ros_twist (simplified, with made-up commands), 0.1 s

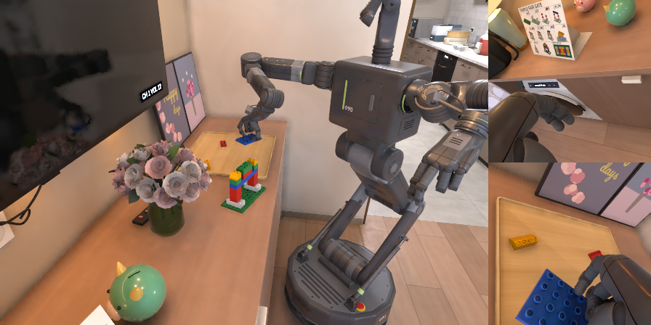R 338 -311 174, 0 0 -100, 19 -98 0, 29, tips 16 17 107, 16 79 108, 6 45 63, -10 42 56, -22 42 51. L 359 419 327, 0 0 -100, -100 0 0, 77, tips 15 0 124, 24 -93 126, 6 -93 125, -10 -40 66, -21 -39 60. Base. Camera 983 671 692, -47 -75 -47, -84 54 0

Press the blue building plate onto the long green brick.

right_twist: {linear: {x: 0.142, y: 0.179, z: 0.015}, angular: {x: -0.03, y: 0.01, z: 0.37}}
right_gripper: {position: 0.015}
right_thumb: {thumb_x: 0.000, thumb_y: 0.000, thumb_z: 0.000}
right_index: {index_x: 0.000, index_y: 0.000, index_z: 0.000}
right_middle: {middle_x: 0.000, middle_y: 0.000, middle_z: 0.000}
right_ring: {ring_x: 0.000, ring_y: 0.000, ring_z: 0.000}
right_little: {little_x: 0.000, little_y: 0.000, little_z: 0.000}
left_twist: {linear: {x: 0.003, y: 0.004, z: -0.003}, angular: {x: 0.00, y: 0.00, z: 0.00}}
left_gripper: {position: 0.077}
left_thumb: {thumb_x: 0.000, thumb_y: 0.000, thumb_z: 0.000}
left_index: {index_x: 0.000, index_y: 0.000, index_z: 0.000}
left_middle: {middle_x: 0.000, middle_y: 0.000, middle_z: 0.000}
left_ring: {ring_x: 0.000, ring_y: 0.000, ring_z: 0.000}
left_little: {little_x: 0.000, little_y: 0.000, little_z: 0.000}
cmd_vel: {linear: {x: 0.000, y: 0.000}, angular: {z: 0.00}}
